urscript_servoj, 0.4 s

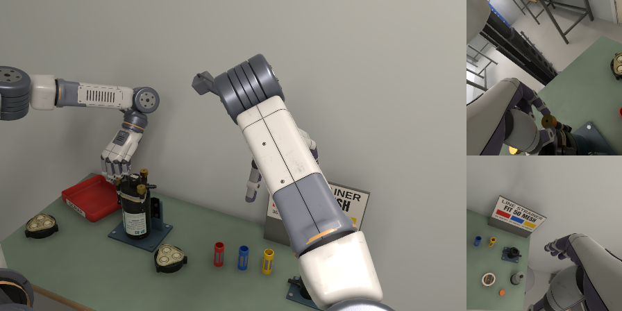R joints 105 53 -69 113 -101 98 -123, 514 -216 473, 0 0 -100, 100 0 0, 96, tips 15 -12 123, 21 106 124, 4 106 125, -13 107 122, -28 104 102. L joints 93 37 -108 61 122 -108 -144, 544 301 207, 0 0 -100, 98 22 0, 6, tips 15 -31 123, 18 -61 124, 7 -43 71, -10 -40 63, -21 -39 57. Torso joints 760. Camera 13 -544 875, 66 55 -52, 67 -74 6
servoj([1.8313, 0.9267, -1.2084, 1.9719, -1.7634, 1.7033, -2.1524]) # right
rq_move(0) # right
set_thumb([0.015, -0.012, 0.123]) # right
set_index([0.021, 0.106, 0.124]) # right
set_middle([0.004, 0.106, 0.125]) # right
set_ring([-0.013, 0.107, 0.122]) # right
set_little([-0.028, 0.104, 0.102]) # right
servoj([1.6225, 0.6436, -1.8786, 1.0677, 2.1232, -1.8788, -2.5050]) # left
rq_move(239) # left
set_thumb([0.015, -0.031, 0.123]) # left
set_index([0.018, -0.061, 0.124]) # left
set_middle([0.007, -0.043, 0.071]) # left
set_ring([-0.010, -0.040, 0.063]) # left
set_little([-0.021, -0.039, 0.057]) # left
set_torso([0.760])

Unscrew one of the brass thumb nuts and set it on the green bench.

servoj([1.8313, 0.9261, -1.2086, 1.9744, -1.7637, 1.7040, -2.1496]) # right
servoj([1.6184, 0.7574, -1.8577, 1.1221, 2.2626, -1.6933, -2.1223]) # left
rq_move(255) # left
set_thumb([0.017, -0.046, 0.119]) # left
set_index([0.018, -0.048, 0.120]) # left
set_middle([0.007, -0.044, 0.066]) # left
set_ring([-0.010, -0.040, 0.058]) # left
set_little([-0.021, -0.040, 0.054]) # left
